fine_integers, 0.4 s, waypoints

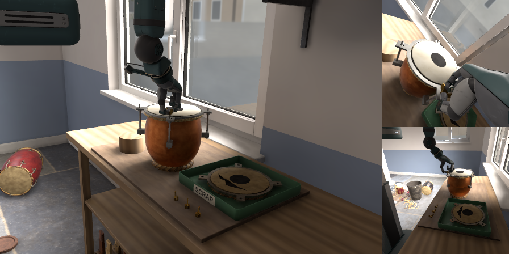R 474 165 1008, 0 0 -100, 94 34 0, 2, tips 18 34 106, 19 57 109, 7 45 63. Camera -34 -671 1274, 55 78 -30, 82 -57 4
47396,16493,100750,-18053,-25709,39,222,1786,3377,10618,1906,5720,10860,670,4478,6272

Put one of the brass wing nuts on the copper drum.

47600,16352,100675,-18158,-25632,35,0,1827,3799,10403,2001,5032,10495,668,4481,6264
